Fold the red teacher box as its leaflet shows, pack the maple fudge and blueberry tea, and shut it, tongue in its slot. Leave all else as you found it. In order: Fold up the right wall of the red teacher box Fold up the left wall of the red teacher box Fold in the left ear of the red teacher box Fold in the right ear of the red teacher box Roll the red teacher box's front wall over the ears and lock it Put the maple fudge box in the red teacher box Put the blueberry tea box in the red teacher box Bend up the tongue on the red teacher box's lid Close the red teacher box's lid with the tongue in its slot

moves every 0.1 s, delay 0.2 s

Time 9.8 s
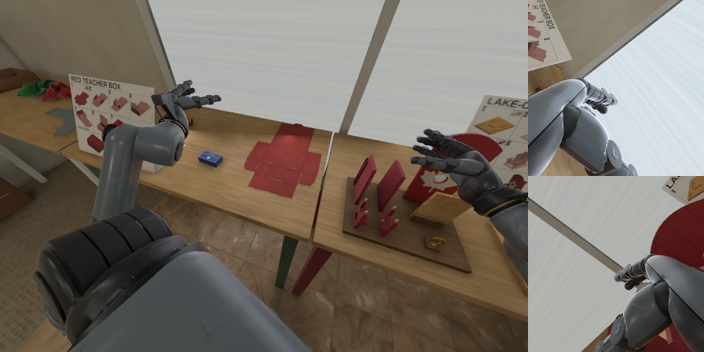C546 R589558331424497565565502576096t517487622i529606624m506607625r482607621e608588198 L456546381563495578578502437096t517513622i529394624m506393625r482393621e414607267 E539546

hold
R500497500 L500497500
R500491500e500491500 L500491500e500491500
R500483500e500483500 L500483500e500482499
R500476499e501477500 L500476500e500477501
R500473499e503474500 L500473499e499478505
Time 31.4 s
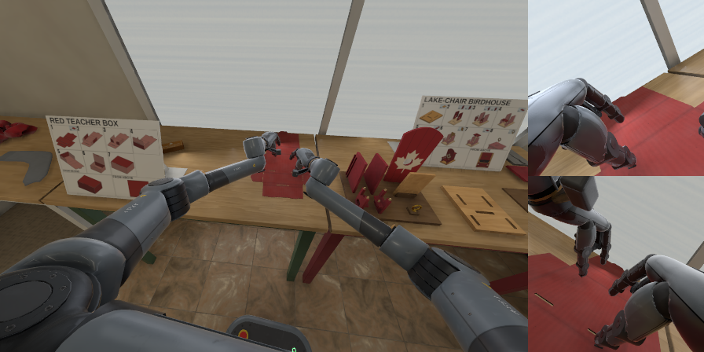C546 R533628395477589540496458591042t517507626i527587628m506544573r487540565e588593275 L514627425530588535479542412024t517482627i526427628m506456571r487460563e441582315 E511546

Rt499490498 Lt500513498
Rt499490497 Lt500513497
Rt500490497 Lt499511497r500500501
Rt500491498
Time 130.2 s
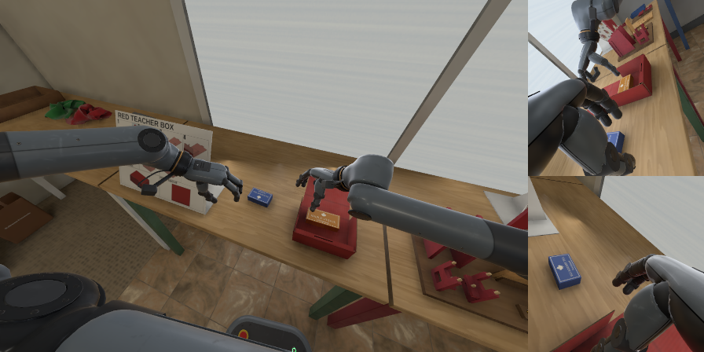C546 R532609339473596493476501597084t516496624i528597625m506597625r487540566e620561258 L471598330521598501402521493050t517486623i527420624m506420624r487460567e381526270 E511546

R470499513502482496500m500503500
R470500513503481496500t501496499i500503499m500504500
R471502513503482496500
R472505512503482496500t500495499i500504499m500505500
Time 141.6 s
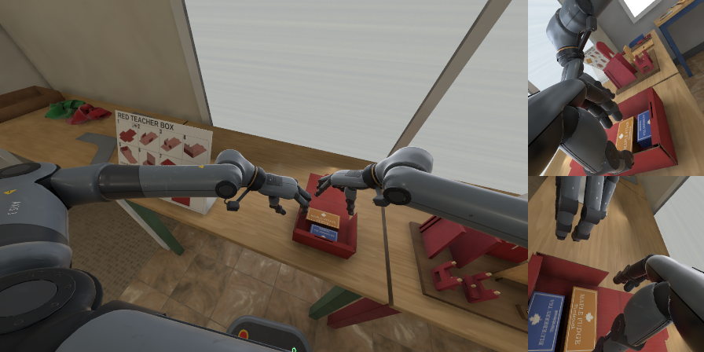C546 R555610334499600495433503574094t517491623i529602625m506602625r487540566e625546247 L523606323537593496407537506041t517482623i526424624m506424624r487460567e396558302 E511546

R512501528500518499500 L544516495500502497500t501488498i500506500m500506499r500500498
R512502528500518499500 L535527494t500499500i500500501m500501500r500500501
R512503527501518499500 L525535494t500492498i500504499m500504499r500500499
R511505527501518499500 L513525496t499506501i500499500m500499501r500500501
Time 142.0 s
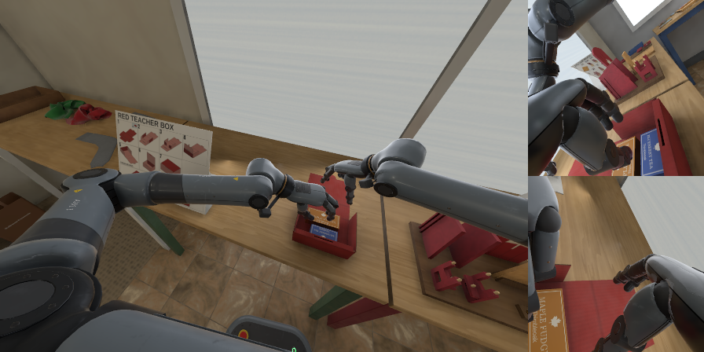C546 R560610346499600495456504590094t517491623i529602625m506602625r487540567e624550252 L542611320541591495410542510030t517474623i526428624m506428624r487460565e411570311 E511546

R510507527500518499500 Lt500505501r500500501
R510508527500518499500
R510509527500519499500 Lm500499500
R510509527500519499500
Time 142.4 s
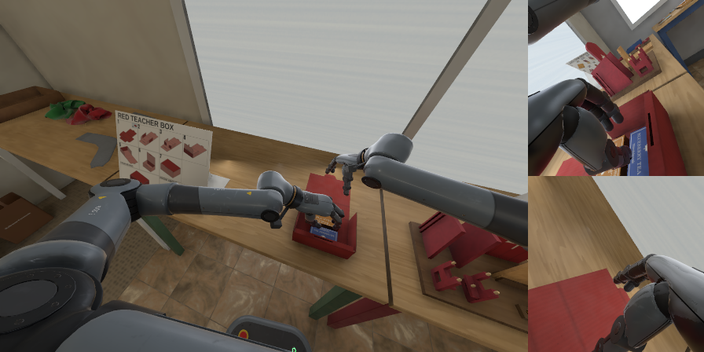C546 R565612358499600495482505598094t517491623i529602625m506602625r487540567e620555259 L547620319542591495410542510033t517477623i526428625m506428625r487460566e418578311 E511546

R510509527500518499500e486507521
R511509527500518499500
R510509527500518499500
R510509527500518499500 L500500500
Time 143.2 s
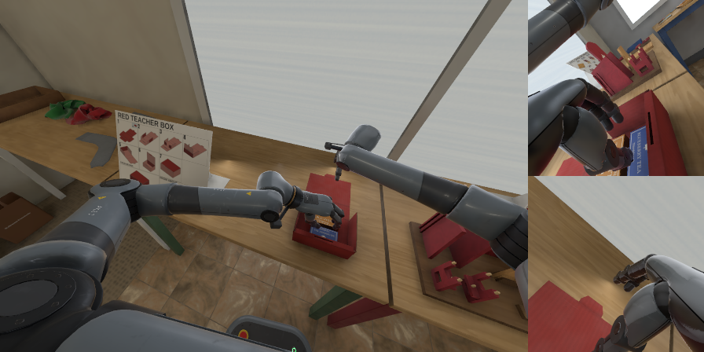C546 R574620381498600494535506593094t517491623i529602625m506603625r487540567e607563277 L547620319542591495410542510035t517479624i526428625m506427625r487460567e418578310 E511546

R500499499
R500500500
hold
L500500501
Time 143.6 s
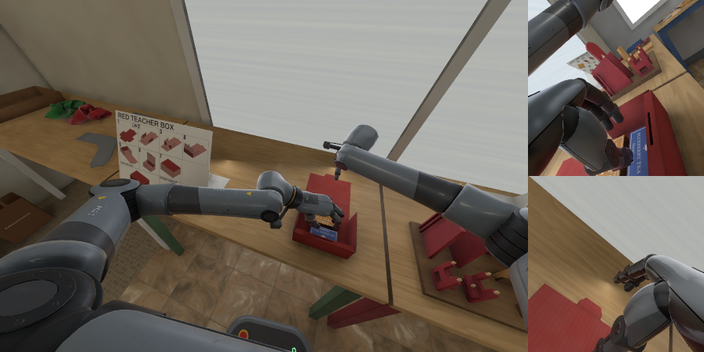C546 R574620382499600494536506593094t517491623i529602625m506603625r487540567e606563279 L547620319542591495410542510035t517479624i526428625m506427625r487460567e418578311 E511546

L500500502
hold
hold
hold
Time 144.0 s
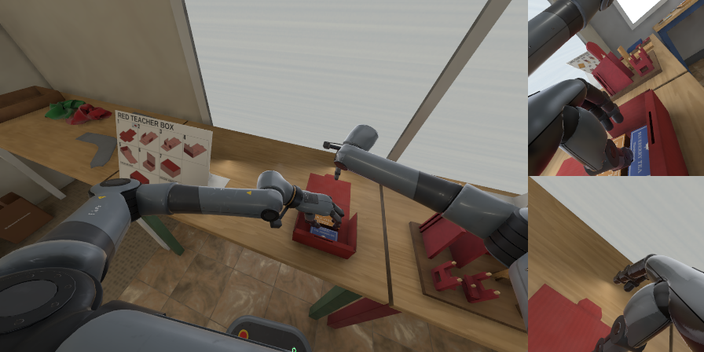C546 R574620382499600494536506593094t517491623i529602625m506603625r487540567e606563279 L547620320542591495410542510035t517479624i526428625m506427625r487460567e418578311 E511546

Rm500499500
Rt500499500i500501500m500486499
Rt500497499i500502499m500458485
Rt500496499i500503499m500446462
Rm500459455
Rm500481466
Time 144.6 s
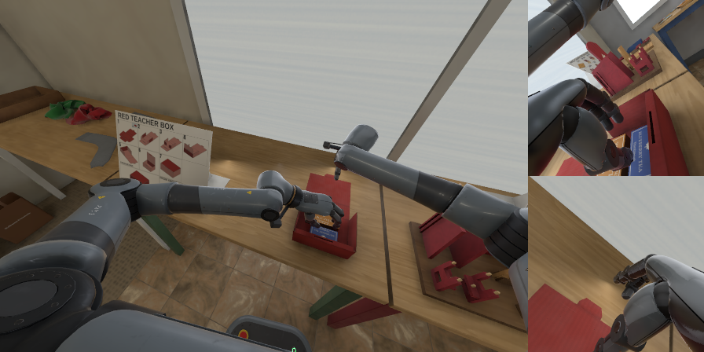C546 R574620381499600494536506593082t517489623i529602625m506574618r487540567e606563279 L547620320542591495410542510035t517479624i526428625m506427625r487460567e418578311 E511546

hold
Rm500499494
hold
R500501500t500502501i500498501
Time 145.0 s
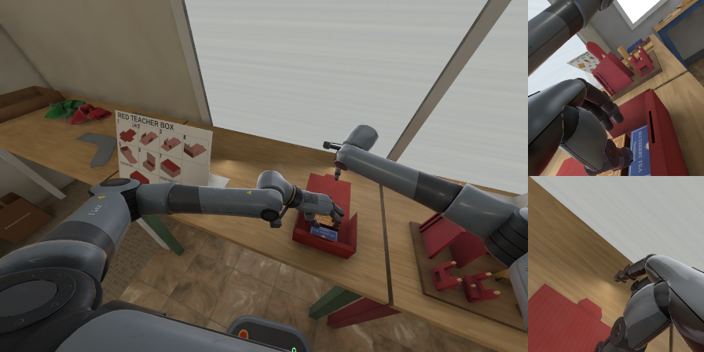C546 R574620381499600494536506593070t517487622i529605624m506544577r487540567e606563279 L547620320542591495410542510035t517479624i526428625m506427625r487460567e418578311 E511546

R500502501t500509503i499491503m500500498r500500498
R500504501t500504501i500496501m500499500r500499500
R501504502t500505501i500497501r500500501
R501504502t500511502i500491502m500500499r500500499
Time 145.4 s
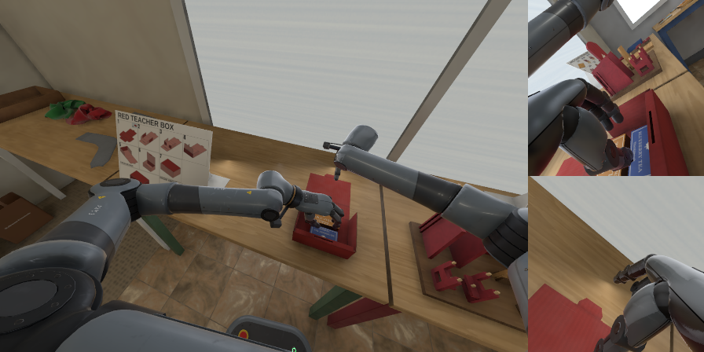C546 R574621382499600494536506593064t517492623i528600625m506544574r487540566e606563279 L547620320542591495410542510035t517479624i526428625m506427625r487460567e418578311 E511546

R500504501t500502500i500498500m500501500r500501500
R500504501t500508501i500493501m500500499r500500499
R500503501t500497499i501505498m500500501r500500501
R500503502t500501499i500501498
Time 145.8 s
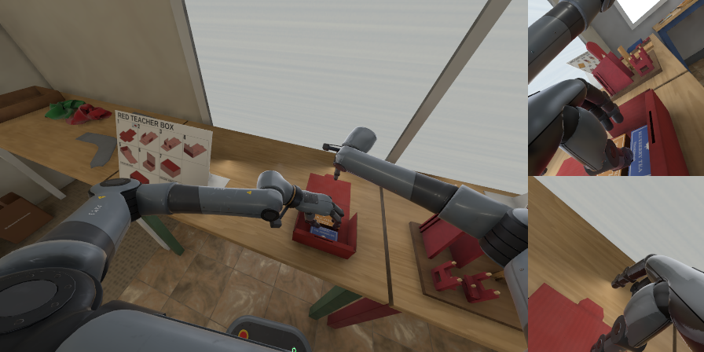C546 R575623382499600494536506593054t517499625i528594627m506544574r487540566e605564279 L547620320542591495410542510035t517479624i526428625m506427625r487460567e418578311 E511546

R500504502t500500499i500501499
R500504501500500501500t500502499i500497499
R501504501t500504499i500495500
R501504501t500505497
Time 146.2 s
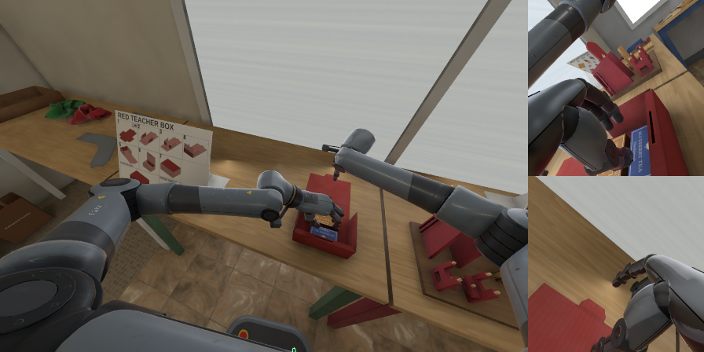C546 R575625383498600494536506593053t517500624i528595625m506544575r487540567e604565280 L547620320542591495410542510035t517479624i526428625m506427625r487460567e418578311 E511546

R500506501t500505495i500494496
R500507501t500505493i500494494
R500508501t500504493i500495493
R500509501t500505493i500496493
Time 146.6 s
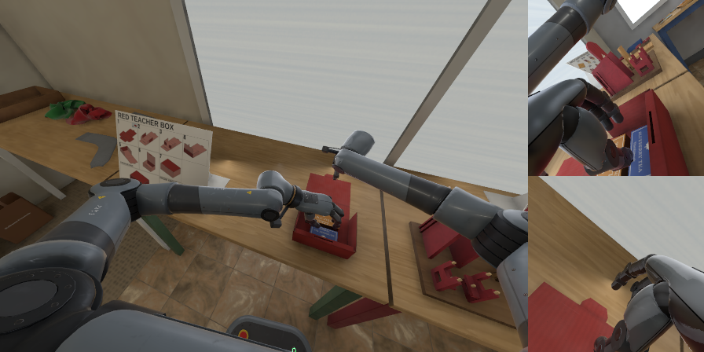C546 R575627384498600494536506593043t517506620i527588623m506544575r487540567e604566280 L547620320542591495410542510035t517479624i526428625m506427625r487460567e418578311 E511546

R500510501t500504494i500496493
R500509501t500505493i500495493
R500509501t500504497i500496496
R500507501t500507499i500494499m500500499r500500499 L500502500
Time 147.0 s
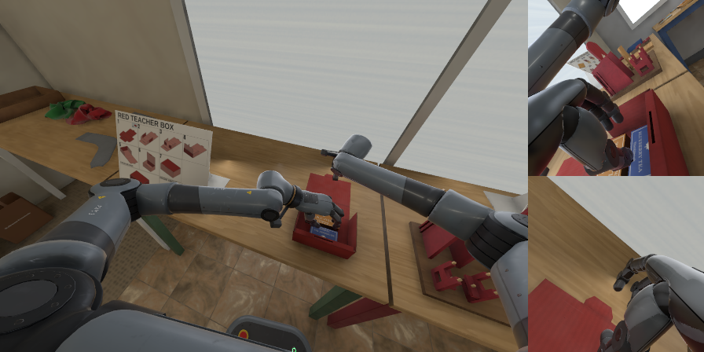C546 R575631384498600494536507593034t518512612i527581614m506544575r487540567e602568280 L547620320542591495410542510035t517479624i526428625m506427625r487460567e418578311 E511546

R499505501t500502499i500498498m500500501r500500501 L500506499
R500504501t500503498i500497498r500500501 L499510499
R500504501m500500501r500500501 L499510500500500499500
R500505501t500503499i500496499 L500510500
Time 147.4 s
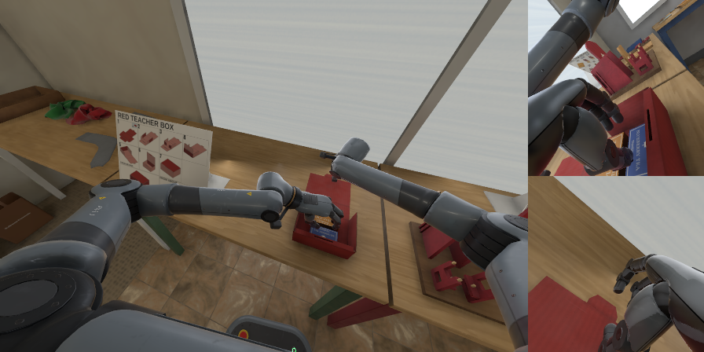C546 R575634385498600494536506593026t518517609i527576610m506544575r487540567e601569280 L547621319542591495410542510035t517479624i526428625m506427625r487460567e418578311 E511546

R499508500t500504499i500495498m500500498r500500498e499500500 L500510500
R500510499t500501500i500498500m500500499r500500499 L499509499
R501510499t500503500i500497500
R500508500t500508499i499492498m500500497r500500497 Lt500504501
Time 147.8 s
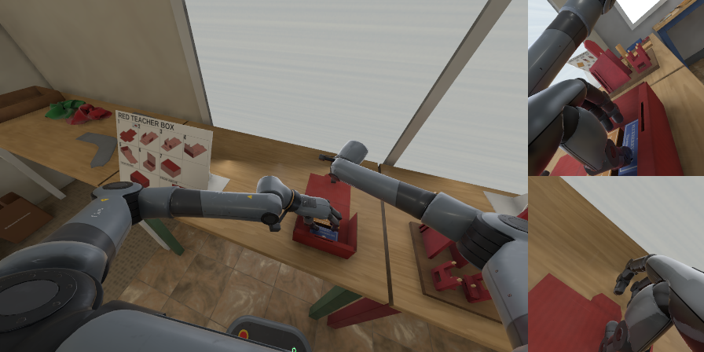C546 R575637385498600494536506593021t518520607i526572608m506544574r487540566e601570281 L547624320543590496410543510033t517477623i526428625m506427625r487460567e419580310 E511546

R500504500t499500500i500499500m500500501r500500501 L501507500t500505501
Ri500503501r500500501 Lt500506501
Lt500507501
Ri500504502 Lt500508501
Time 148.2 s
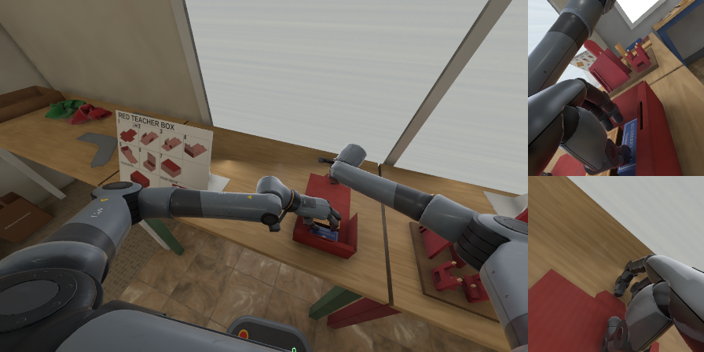C546 R575639385498600494536506593015t517524607i526569608m506544573r487540565e600571281 L547625320542590496410543510031t517475623i526428625m506427625r487460567e419580310 E511546

R501503500i500504502
R499504497 Lt500509501
R498504495
R498505494 Lt500510502
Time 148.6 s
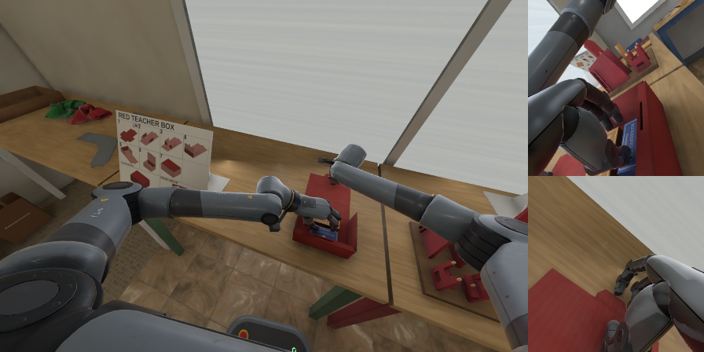C546 R575638385498600495536506593020t517521607i526571608m506544575r487540567e601571281 L547625320542590496410543510032t517476623i526428625m506427625r487460567e419580310 E511546

R497505493
R497505492i500499501 Lt500510502
R497505492501500499500i500496500 Lt500511501
R498505493506500497500i499493500
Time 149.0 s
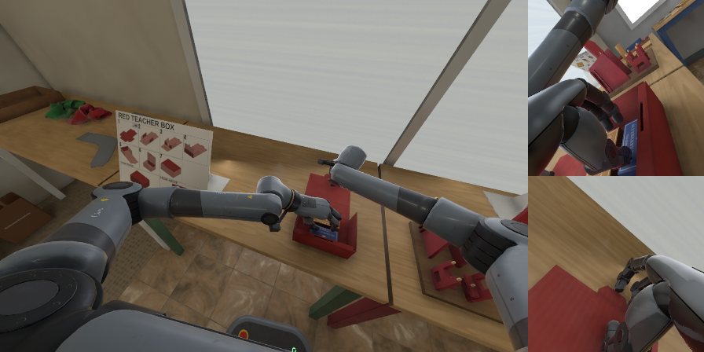C546 R574638382498600496536505593023t517521607i527578610m506544575r487540567e602571280 L547624320542590496410543510033t517477623i526428625m506427625r487460567e419580310 E511546

R498504494509499496500i499490499 Lt500511501
R498503494510499496500i499488498 Lt500512501
R497502493508499497500i500494499 Lt499512501
R496502492t501507499i499488497m500500498r500500498
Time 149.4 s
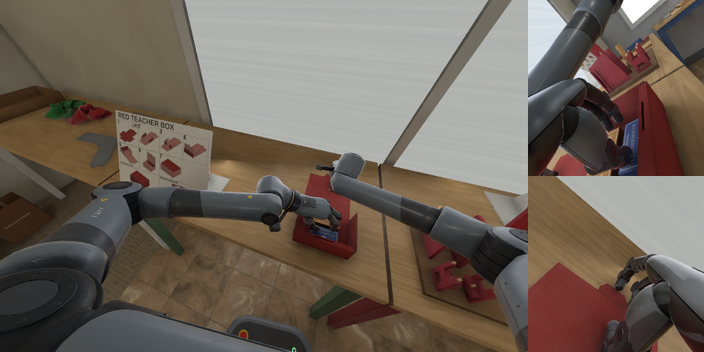C546 R573638381502600506536493593025t517521607i527581612m506544575r487540567e605573276 L547624320542590495410543510033t518477623i526428625m506427625r487460567e419580310 E511546

R496502492t502514497i499481494m500500497r500500497 Lt497512501
R495502491498499501500t502515496i498476492 Lt496512501
R494502490496499502500t501511497m500500497r500500497 Lt495512501
R494504490496499502500t500505499m500500497r500500497 Lt492513501
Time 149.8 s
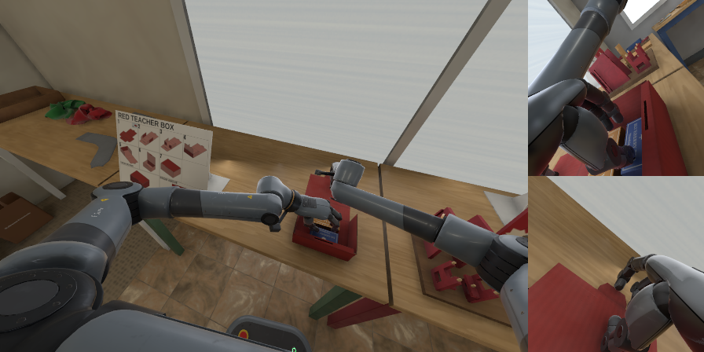C546 R573637379505599512536488592017t518529605i527582612m506544573r487540564e607575273 L547624319542590495410543510034t521478624i526428625m506427625r487460567e418580310 E511546

R495504490496499501500i499483492m500500497r500500497 Lt491513501
R495506490496499501500t499484504i500498498m500500504r500500504e503496499 Lt491513500
R499500498t499484504i501507503 Lt493512500
R502496507t499486504r500500505
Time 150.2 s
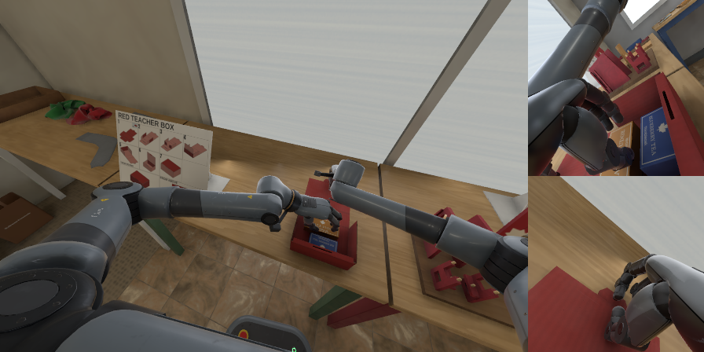C546 R571638375502600506536493593000t519537603i525561605m506544570r487540561e607574272 L547624319542590495410543510035t518479624i526427625m506427625r487460567e419580310 E511546

R504496513498500501500t499497502i500500501
R505497516497500501500i500498500
R506499516497500501500t500505500i500495500
R506500516497500501500t500503499i500498500
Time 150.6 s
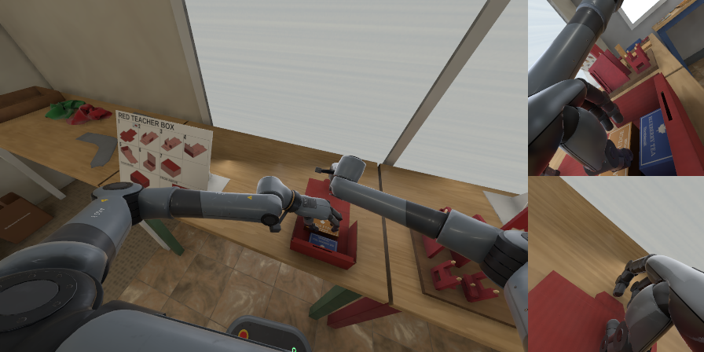C546 R572637378501600504536496593017t517523608i526569609m506544575r487540567e607572274 L547624319542590495410543510035t516479624i526427625m506427625r487460567e419580310 E511546

R505501513497500501500t501508497i500493497m500500498r500500498
Rt500502500i500499500m500500501r500500501 Lt496512500
Rt500503499i499495499m500500499r500500499
Rt499497501i500502502m500500501r500500501
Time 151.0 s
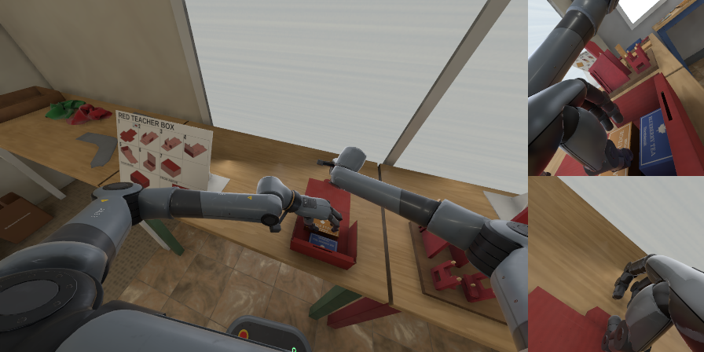C546 R573636383500600499536501593008t518529607i526564607m506544574r487540566e603571279 L547624319542590495410543510035t516479624i526427625m506427625r487460567e419580310 E511546

Rt500498501
Rt500498501 Lt496512501
hold
R501503502
hold
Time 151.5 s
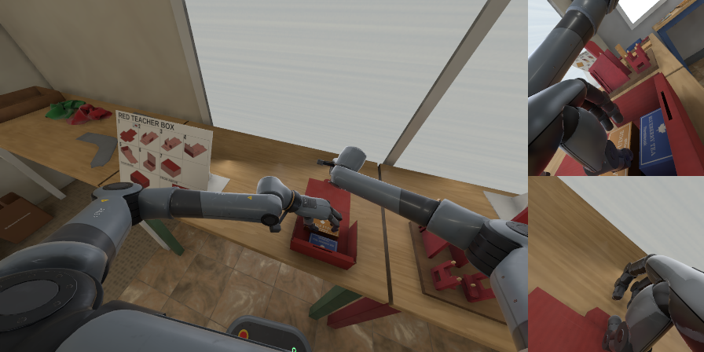C546 R574636383500600500536500593010t517527608i526565609m506544575r487540567e603571279 L547624319542590495410543510035t517479623i526427625m506427625r487460567e419580310 E511546

R501502502
hold
hold
R496501491t500498500i500502500 L499501501
R493501480i500503500 L498495499500499500500
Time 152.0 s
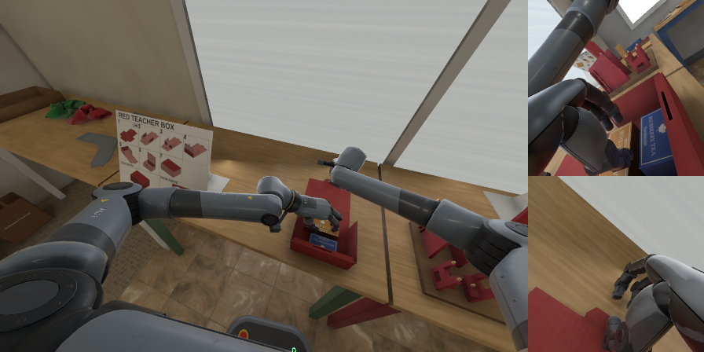C546 R574637383500600500536500593010t517527608i526565609m506544575r487540567e603571279 L547624319542590495410543510035t517479623i526427625m506427625r487460567e419580310 E511546

R492501474t500495500i501505500 L496494491500498500500
R491499473t500498500i500502500e513498486 L494497483500497500500t499504500
R491500475t500495500i500504500e511497488 L493499481500497499500t503493500
R492502479t500497500 L494502484500497499500t504490499
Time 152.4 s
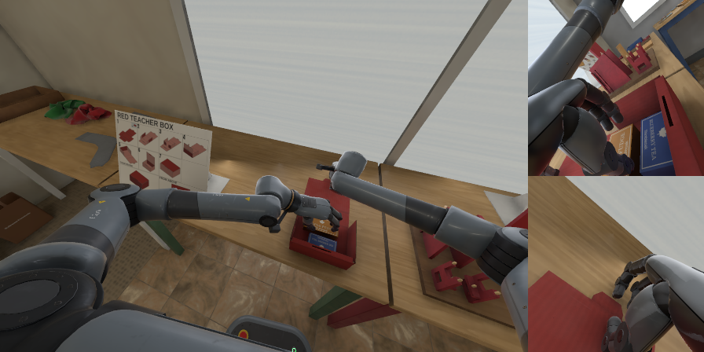C546 R571637376500600500536500593014t517525608i526568609m506544575r487540567e606572274 L546622317542591496410542508046t513490624i526427625m506427625r487460567e416581308 E511546

R495507486 L497508491t503490499
R498510495 L499512498
R499508507 L500509508
R499506515 L500507516t501500501
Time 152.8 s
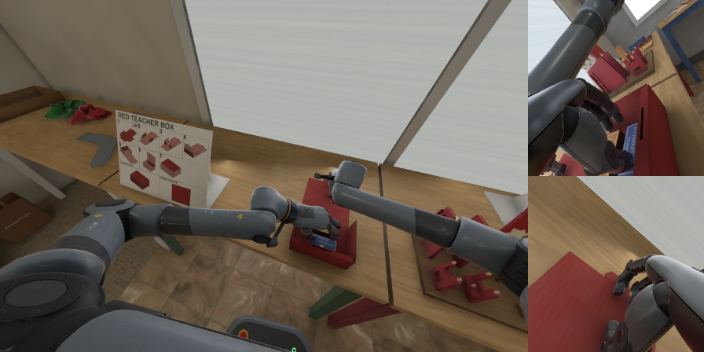C546 R568638367500600500536500593020t517521608i526572609m506544575r487540567e610572270 L544624311543590498410543505038t516481624i526427625m506427625r487460567e414587303 E511546

R500506521 L501506523
R500506523500501500500i500502501 L500505524t498505501
R500506522 L499505524t497507501
R500506521i500503501 L498505523t496510501
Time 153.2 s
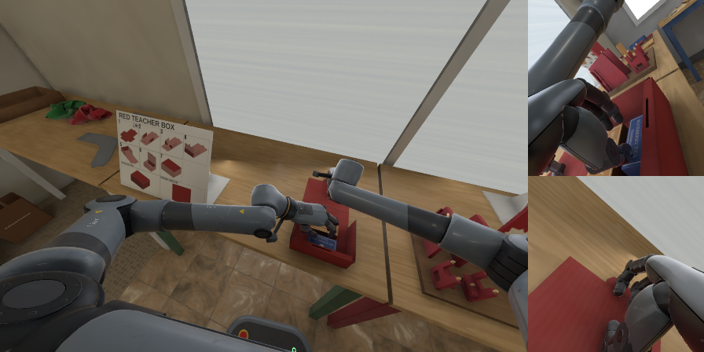C546 R568638372500600500536500593019t517521607i526570608m506544575r487540567e608573274 L544625316543590497410543505030t519473623i526427625m506427625r487460567e415584306 E511546

R500506521 L499504523t497511501
R500506522i500503501 L499504524t497511501
R500506522e485498514 L499504524t497512501
R500506522t501499502i500503502 L499505524t496512501
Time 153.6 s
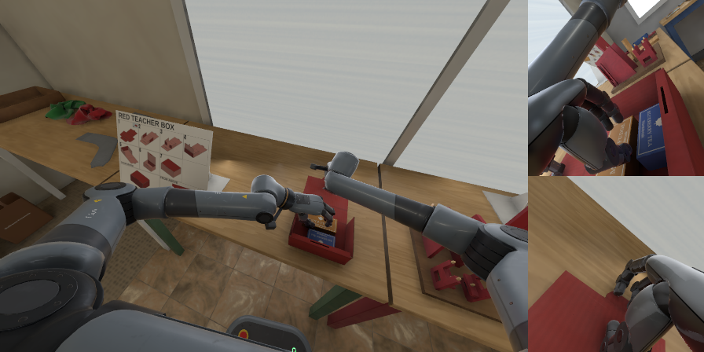C546 R568638381500600500536500593020t517521607i526571608m506544575r487540567e602574279 L544625325543590497410543505030t518474623i526427625m506427625r487460567e416578310 E511546

R500506522 L499505524t496512501
R500505520499500500500 L499505522t496512501e506493506
R500500515 L499505516t495513502
R501495510498500501500
